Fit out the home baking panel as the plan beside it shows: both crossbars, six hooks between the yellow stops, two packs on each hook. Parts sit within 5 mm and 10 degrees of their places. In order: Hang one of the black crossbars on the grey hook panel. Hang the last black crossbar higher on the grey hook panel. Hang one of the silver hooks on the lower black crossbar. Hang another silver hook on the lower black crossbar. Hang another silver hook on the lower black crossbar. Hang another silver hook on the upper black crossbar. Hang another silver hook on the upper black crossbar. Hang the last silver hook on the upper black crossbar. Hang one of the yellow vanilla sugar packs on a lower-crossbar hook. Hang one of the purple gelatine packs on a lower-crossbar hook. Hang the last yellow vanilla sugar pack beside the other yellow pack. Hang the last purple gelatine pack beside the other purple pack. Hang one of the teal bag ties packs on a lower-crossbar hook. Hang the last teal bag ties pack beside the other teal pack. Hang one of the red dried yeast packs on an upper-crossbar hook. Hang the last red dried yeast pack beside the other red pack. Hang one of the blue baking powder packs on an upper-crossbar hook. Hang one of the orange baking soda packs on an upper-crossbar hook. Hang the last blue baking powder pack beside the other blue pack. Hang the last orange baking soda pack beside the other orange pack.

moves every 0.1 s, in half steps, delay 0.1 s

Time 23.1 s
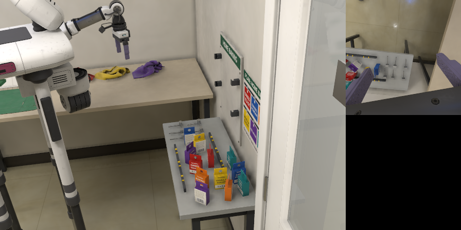C528 R429654691500600501456499590110e348626666

hold
Re503512507
Re508530518
Re513544527
Re512538523
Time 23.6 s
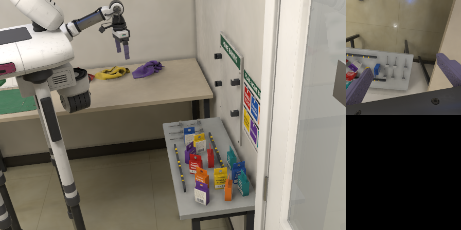C528 R429654691500600501456499590110e348629668

hold
hold
hold
B500502498
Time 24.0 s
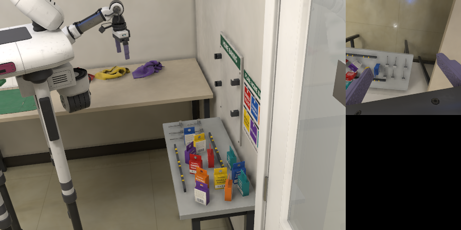C528 R429654691500600501456499590110e349634670

B500508492
B500515483
B501523474
B501530467
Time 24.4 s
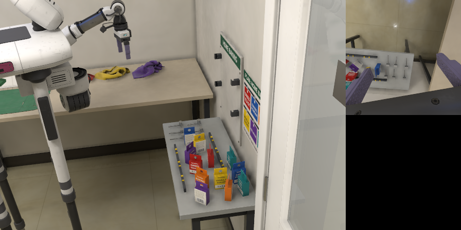C528 R431654692500600501458499591110e350634673

B502535462
B502538458
B502540456
B502541455
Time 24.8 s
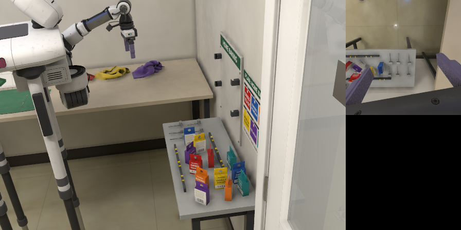C528 R439654694500600501469499595110e356634683

B502540456
B502537459
B502532464
B501526471
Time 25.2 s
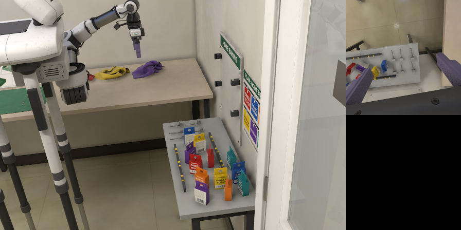C528 R448654695500600501481499598110e364634695

B501520478
B500512486
hold
hold
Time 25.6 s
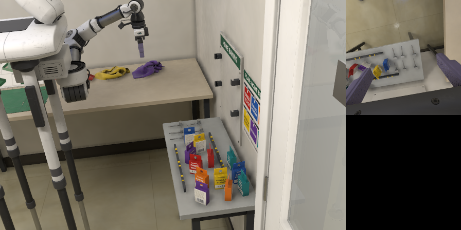C528 R452654696500600500486500599110e369634701

hold
hold
hold
hold
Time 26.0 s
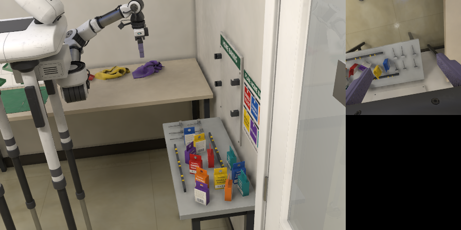C528 R452654695500600501486499599110e369634701

hold
R513514490500508500460e504490498
R530532480500516500460e512486497
R548550466500526500460e532498502
R562562458500532500500e552516510
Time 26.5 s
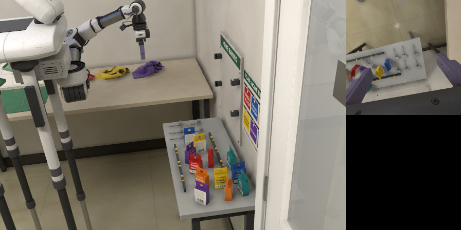C528 R454657693500600501492499600110e370632701

R569570454500536500500e557514509
R571572451500536498500e557502503
R569570452500536498500e563510503
R569570452500538498460e571526504
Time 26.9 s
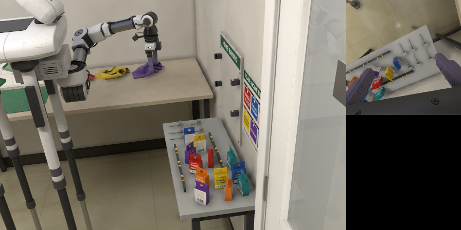C528 R468670685500600501516499599099e382634702

R571572453500538500460e577536503
R571572453500538500460e578536499
R571572451500536498500e578536495
R569572452500536498500e575538491
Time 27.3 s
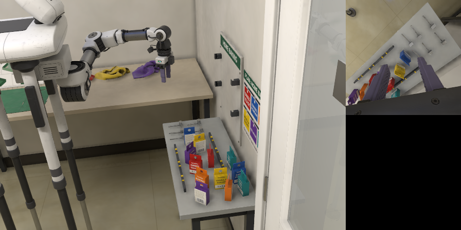C528 R481683676500600501539500592049e398640703

R571572451500538498500e579538485
R571572451500538500500e578540481
R571572451500538500500e576542477
R569572454500536498500e577540471
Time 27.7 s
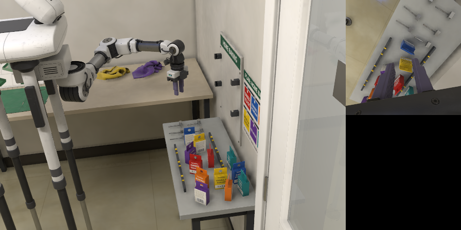C528 R498700665500600500565500576030e414648700

R571572453500536498500e575550467
R571570453500538498500e572554463
R571572451500538498500e571550457
R571570451500536498500e569540454
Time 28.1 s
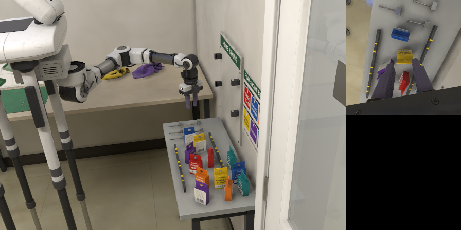C528 R513715655500600500583500556030e430658694

R571572453500536498500
R571570453500538498500
R569570456500536500500
R565564458500534498500
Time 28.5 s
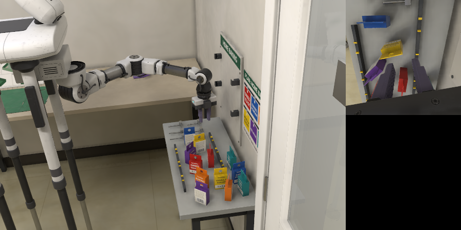C528 R526729647500600500593500535030e444667683

R551550468502526498500
R536534478502518498500e531510460
R519516490
hold
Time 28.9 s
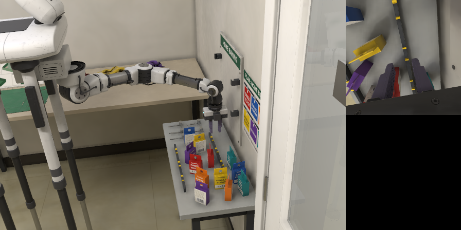C528 R538741638500600500599500513030e454672672

hold
hold
R500518498
R499540494498500500500
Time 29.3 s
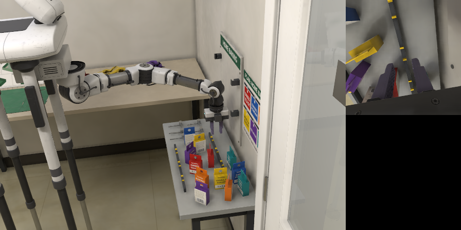C528 R539742638501600500599499512030e455672671

R497556494
R498560496
R498562498
R500562500e503526488
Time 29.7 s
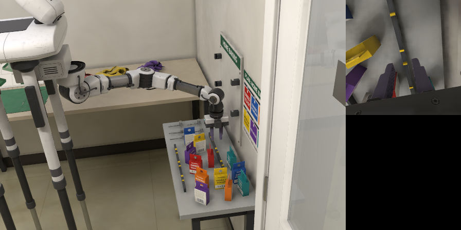C528 R539752637500600499599500512030e455678670

R502558500
R500554500
R500544498
R500532500
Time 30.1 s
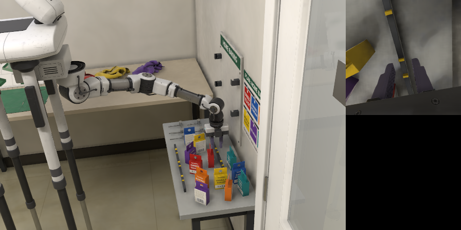C528 R539764637500600499599500512030e456684667

R500516500
hold
hold
R500500500500500500470
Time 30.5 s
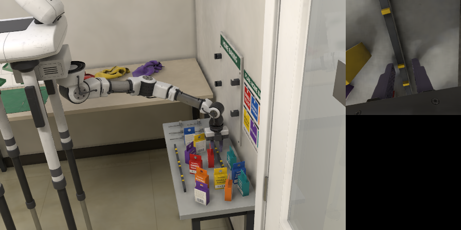C528 R539769637500600500599500512030e456686666

hold
hold
hold
hold
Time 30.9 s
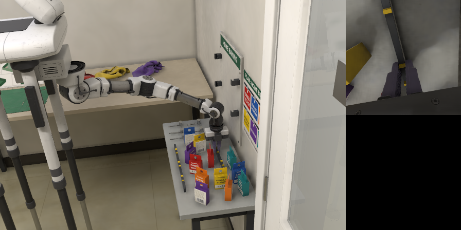C528 R539769637500600500599500512010e456686666

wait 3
R500478500
R500452500
R500420502e500452520
R500398504
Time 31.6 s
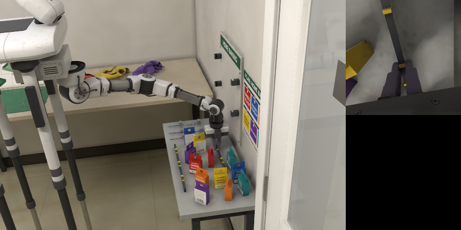C528 R539763637500600500599500512010e455684667

R499388510502500498500
R496390519502500496500
R494394533501500492500e475448541
R494396547501500488500e465446548
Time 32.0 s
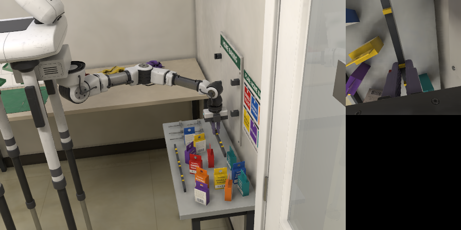C528 R538740640503600501599497512010e453673673

R491402557500500486500e454448554
R489410564500500484500e452458552
R490412570500500482500e448462551
R490412570502500482500e443460547
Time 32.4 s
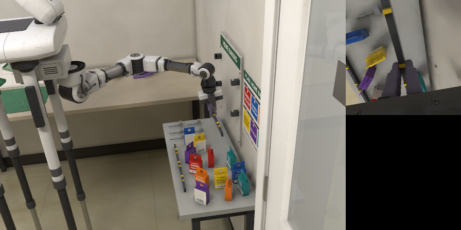C528 R536720652514599501598486512010e445663683

R488412572502500482500e443462543
R490412570502502482500e442468539
R490414568502500482500e447468532
R491420563502500482500
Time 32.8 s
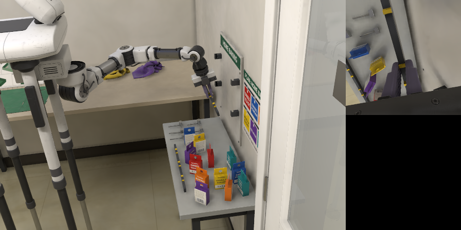C528 R534702666527596503596473511010e433655692

R492436549500500486500
R494456535501500492500
R498478518502500496500
hold
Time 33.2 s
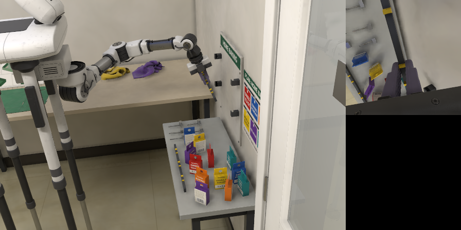C528 R532690676535593504593464511010e425651696

R500498500
hold
R502500500
R514508500
R530516502
R545522505502500500500e536504480
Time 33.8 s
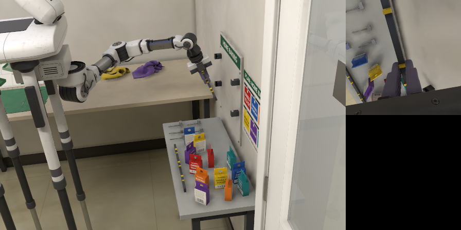C528 R533691676536593504593464511010e425651696

R551524506
R555524506504500500500
R555526506
R551528506502500500500
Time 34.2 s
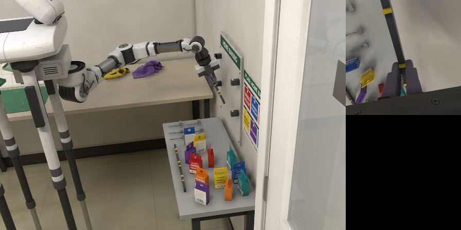C528 R543696678535593505593464510010e434653691

R543528505
R529526505
R516526502502498500500
R506522501
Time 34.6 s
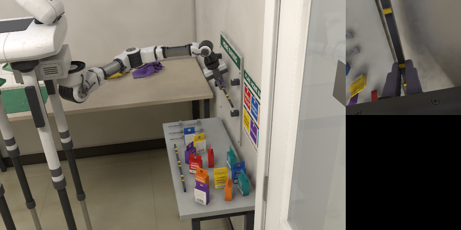C528 R552701679535593506593465510010e442657685

R502516500e498502500
R498510500e498496502
R496506500500502500500
R494506499502504500500
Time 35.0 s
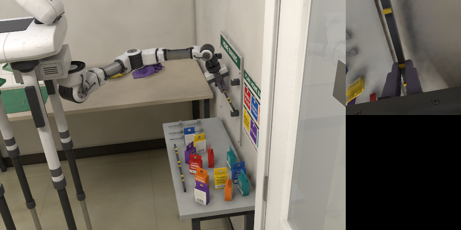C528 R553706679535593506593464510010e442658685

R494506497502506500500
R497502494
R501500492500502500500
R503504492498500500500
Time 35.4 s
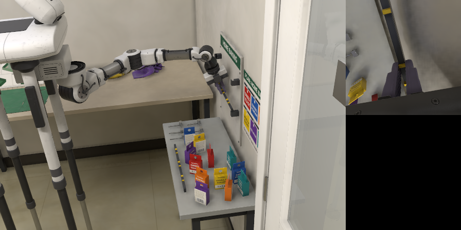C528 R552707678535593506593464508010e441659686

R500506496494498501500
R496506498494496501500
R492508499494496503500
R494508499496496504500
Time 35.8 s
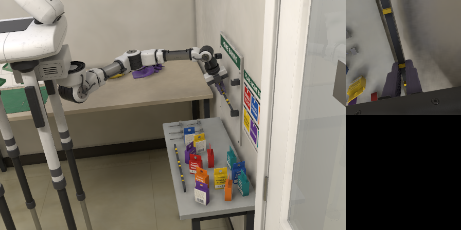C528 R552707678535593505593465510010e441659686

R496506500497498506500
R498506502499500508500
R500504504499500508500
hold
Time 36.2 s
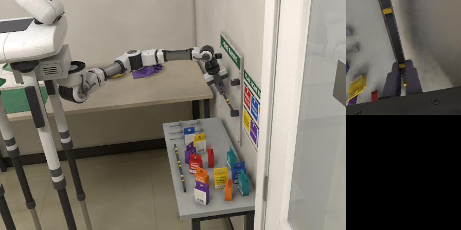C528 R552708678533594504594467511010e442659685

hold
R500504504500500500500
hold
R500500500
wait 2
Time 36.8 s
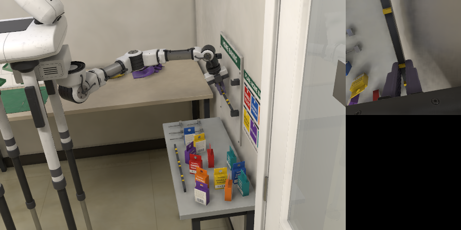C528 R552708678531595503594469511010e443659684

hold
R500500502500500500510
hold
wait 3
R502500500502500496500
